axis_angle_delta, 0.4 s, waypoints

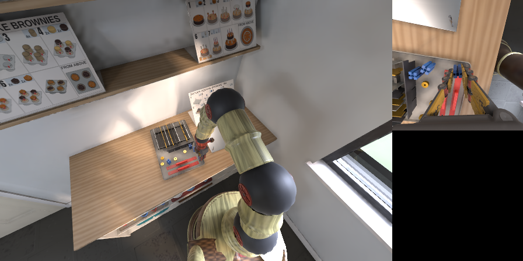R 482 110 890, 0 0 -100, -88 -48 0, 21. Base. Camera 51 187 1865, 56 -6 -83, -9 -100 0

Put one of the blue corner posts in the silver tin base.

position: 0.0 -0.2 6.4; rotation: -0.03 -0.22 -0.98 0.5; gripper: 1.1
base: 0.0 0.0 0.0
